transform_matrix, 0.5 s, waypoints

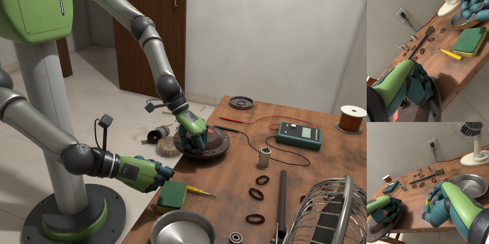R 731 -152 821, 8 86 -51, 100 -7 3, 5, tips 18 33 107, 18 61 108, 6 44 74, -10 40 66, -22 39 59. L 720 16 765, 9 -1 -100, -99 13 -9, 0, tips 17 -36 105, 19 -55 108, 7 -43 70, -10 -41 62, -22 -39 56. Camera 1103 -649 1318, -47 73 -50, 84 54 1
right matrix: 0.011 0.997 0.077 0.731 0.506 -0.072 0.860 -0.152 0.863 0.029 -0.505 0.821; gripper: 0.005; thumb: 0.018 0.033 0.107; index: 0.018 0.061 0.108; middle: 0.006 0.044 0.074; ring: -0.010 0.040 0.066; little: -0.022 0.039 0.059
left matrix: -0.128 -0.988 0.088 0.720 -0.992 0.128 -0.007 0.016 -0.005 -0.088 -0.996 0.765; gripper: 0.000; thumb: 0.017 -0.036 0.105; index: 0.019 -0.055 0.108; middle: 0.007 -0.043 0.070; ring: -0.010 -0.041 0.062; little: -0.022 -0.039 0.056

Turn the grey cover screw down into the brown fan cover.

right matrix: 0.011 0.997 0.077 0.731 0.506 -0.072 0.860 -0.153 0.863 0.029 -0.505 0.821; thumb: 0.018 0.032 0.107
left matrix: -0.124 -0.988 0.092 0.720 -0.992 0.123 -0.013 0.015 0.001 -0.093 -0.996 0.765; gripper: 0.001; thumb: 0.017 -0.034 0.105; index: 0.019 -0.058 0.108; little: -0.021 -0.039 0.057
